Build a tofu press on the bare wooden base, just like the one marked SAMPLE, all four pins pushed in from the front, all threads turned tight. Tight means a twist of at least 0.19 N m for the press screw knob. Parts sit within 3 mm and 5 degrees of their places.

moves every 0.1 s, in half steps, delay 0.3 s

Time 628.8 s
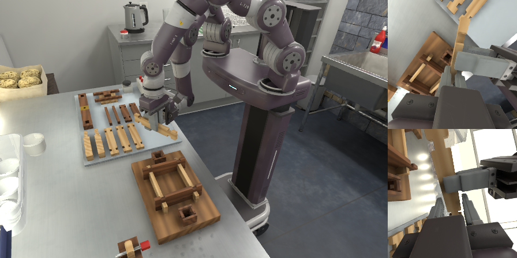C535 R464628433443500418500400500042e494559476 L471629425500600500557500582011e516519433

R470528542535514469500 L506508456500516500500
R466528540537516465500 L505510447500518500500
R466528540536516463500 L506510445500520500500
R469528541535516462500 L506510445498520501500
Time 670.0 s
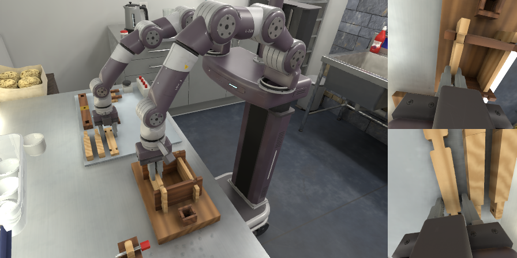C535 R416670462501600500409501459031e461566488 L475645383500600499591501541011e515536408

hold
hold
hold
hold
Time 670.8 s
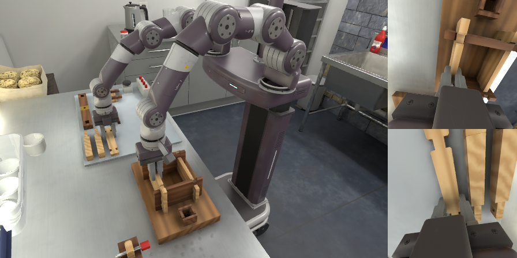C535 R416669462500600500409500459031e461565488 L475645383500600499591501541011e515536407

R540444473481488533500 L504484502
R548458468475486539500e542422492 L502470503e501498502
R549464465473484543500 L502452503
R548466463473484543500 L501440506
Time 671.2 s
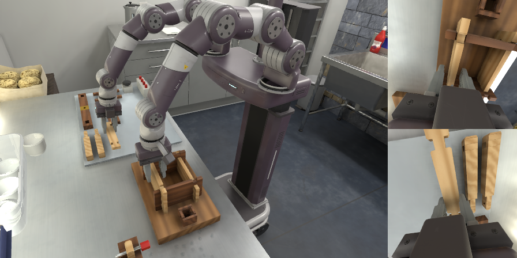C535 R421657458485598491412482455031e467546488 L475644383500600499591501541036e515535408

R551466461470484542500 L500438519500494500500
R553462460469482541500 L499444536500486500500
R554462462467482542500 L497454556500478500500
R554462462467482542500 L498464569501474497500
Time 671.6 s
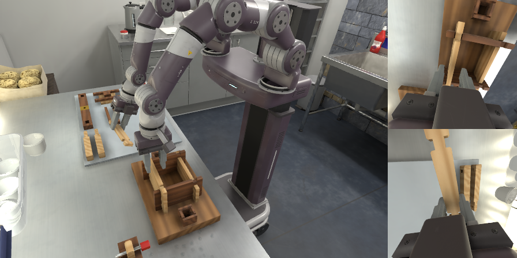C535 R431650451457585468429447453031e477537486 L475633385499600499591501542036e519527411

R554460462466482540500 L497470575501474497500
R554460462465482538500 L495472576500474500500
R556460461462482538500 L495474576501472502500
R557460462462482538500 L497480578502472499500
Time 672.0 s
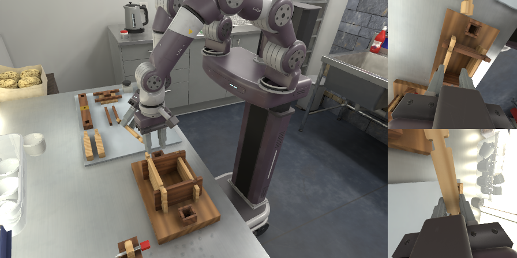C535 R443642443441558444456419462031e484539483 L474624398500600499582500558036e520520420

R559458463461482536500 L498488579502470499500
R559460466460482534500 L497494578502472499500
R550468474466484528500 L498496565502478499500
R536476482475488520500 L499498548500484500500
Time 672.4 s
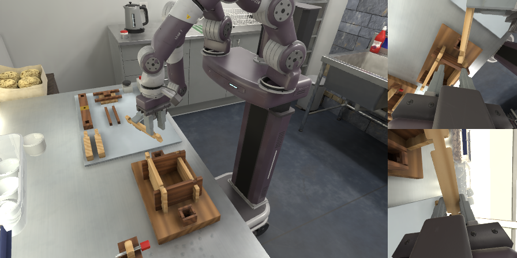C535 R455633435438524425484403482031e490550478 L473620415500600499567501574036e521515429

R520486490486494511500 L500500526501490502500
hold
hold
R502500499 L502498499
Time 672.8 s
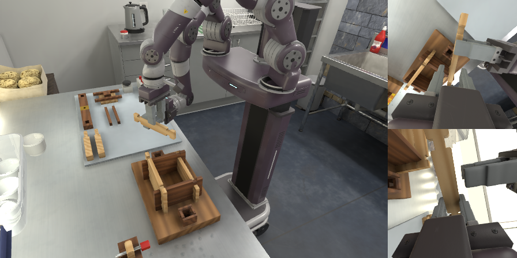C535 R463628431443500418500400500031e494559476 L472620425500600499557501582036e521514435

hold
L499508503
L496520505500502500500
L496528505
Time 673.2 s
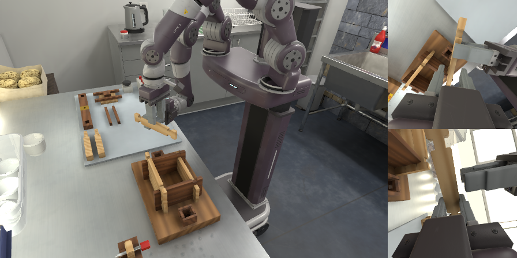C535 R463628431443500418500400500031e494560476 L472620425500600500557500582036e521514434

L498530501
L500526500
L501518502
L504508502
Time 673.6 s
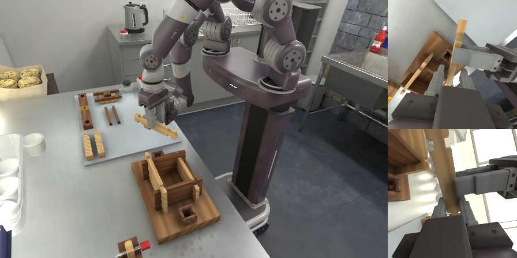C535 R463628431443500418500400500031e494560476 L471626426500600500558500582036e518518434

hold
hold
L503498501498500501464
hold
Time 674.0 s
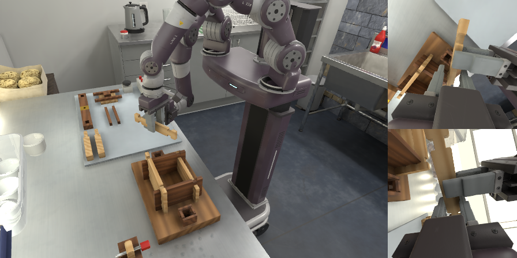C535 R463628431443500418500400500031e494560476 L471628426500600500558500582036e517519434

hold
L501498502
hold
hold
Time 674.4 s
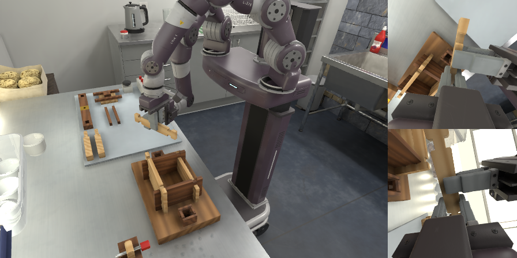C535 R463628431443500418500400500031e494560476 L471628426500600499558501582011e517519434

R503498501500500500511
hold
hold
R501498502
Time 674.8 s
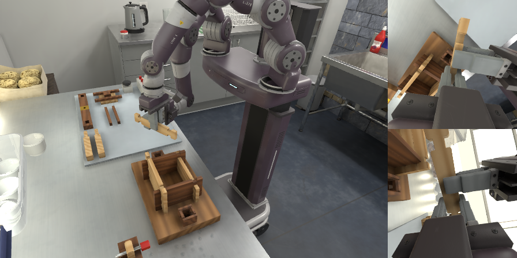C535 R463628431442500418500400500041e494559476 L471628426500600499558501582011e517519434

hold
hold
R507498507
R517498523
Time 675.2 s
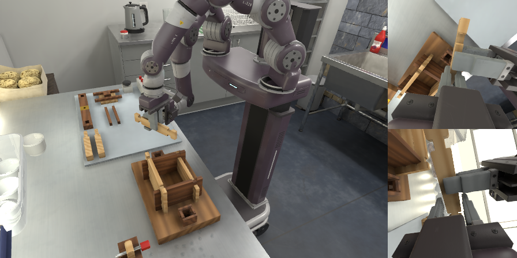C535 R463628431443500418500400500042e494559476 L471628426500600499558501582011e517519434

R509504544510504496484 L507498496500502500500
R483514563523512488500 L513498487500508500500
R457522574533520482500 L521500477500512500500
R442526576539524476500 L529500468500518500500
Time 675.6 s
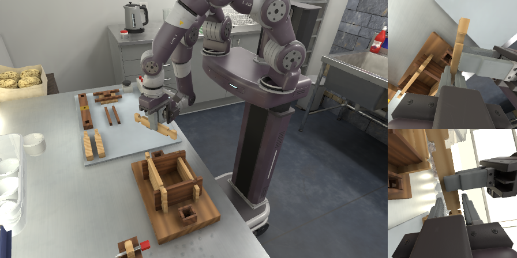C535 R464628436442503419499400497042e494558477 L471628425500600499558501581011e517519434

R435528578540526473500 L537500461500520500500
R435528578539526468500 L537500458500522500500
R437528580538526467500 L537500458500522500500
R439526580536524463500 L538500460500520500500
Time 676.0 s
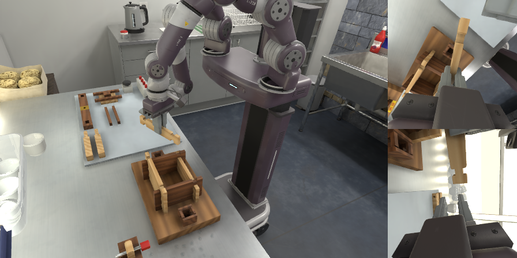C535 R453634452433533434480406473026e486546485 L477629419499600499568501574011e520518430

R440526582535524462500 L537500461499518498500
R440526585534522460500 L537500461499520498500
R440524582532522457500 L536500459500520500500
R441522584528522454500 L537500458500518500500
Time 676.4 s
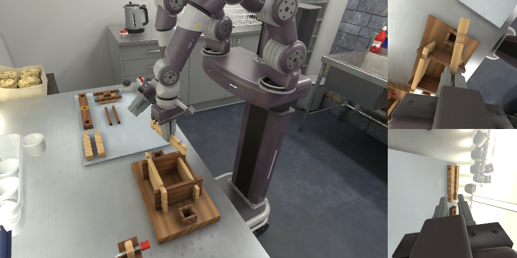C535 R439640469436565459451425456026e480533495 L485629409500600500578500562011e524516424

R443520583525520454500 L538500460499518498500
R443520583524518452500 L538500460499518498500
R444520584521516451500 L534506464500516500500
R446520583518516449500 L525516472500512500500
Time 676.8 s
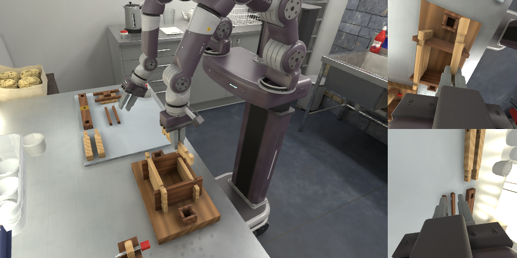C535 R427646486458589483425455452026e472528505 L493630400500600500587500550011e528515419

R452530577512514455500 L517526482500508500500
R464552556510510468500 L507530493
R481562533507506481500 L504528500
R494552513503502493500 L503520501498500501500
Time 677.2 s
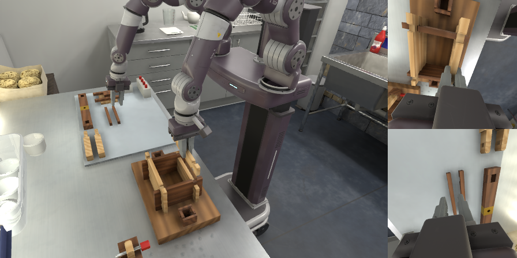C535 R415652502492600497410491458026e460537513 L498633394500600500591500541011e529517414

R499532503 L504512500
R503514501
hold
hold
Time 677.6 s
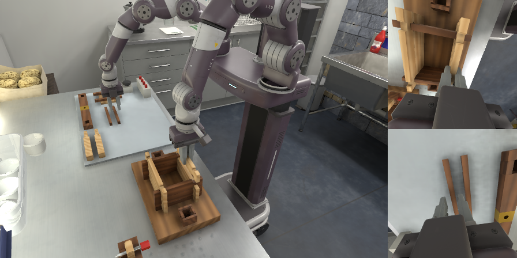C535 R412663507501600500409501460026e455550514 L498638394500600500591500541011e527520412

hold
R499504498 L500504500
R498512497 L500508500
R501520497 L503514501499500498500
